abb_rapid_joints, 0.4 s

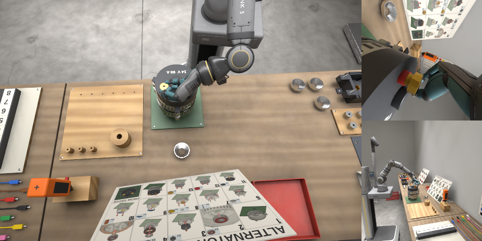R joints 12 27 18 103 -87 69 53, 507 -167 188, -32 -81 -49, 93 -37 -1, 10, tips 12 21 105, 13 52 105, 6 36 55. Torso joints 569. Base. Camera 781 -99 674, -35 -2 -94, -9 100 1
MoveAbsJ [12.3,27.2,17.6,103.2,-87.0,68.8,52.7], vmax, fine, tool0;
g_MoveTo 10.3;
Set_thumb [11.8,21.3,104.6];
Set_index [12.9,52.1,105.0];
Set_middle [5.7,36.4,55.2];
Set_torso [569.3];
Set_base [0.0,0.0,0.0];

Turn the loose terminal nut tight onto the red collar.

MoveAbsJ [10.2,33.5,16.9,93.2,-81.4,77.8,51.3], vmax, fine, tool0;
g_MoveTo 0.0;
Set_thumb [15.7,48.7,94.0];
Set_index [17.4,27.7,94.0];
Set_middle [5.7,36.9,53.1];
Set_base [-0.2,0.0,0.0];
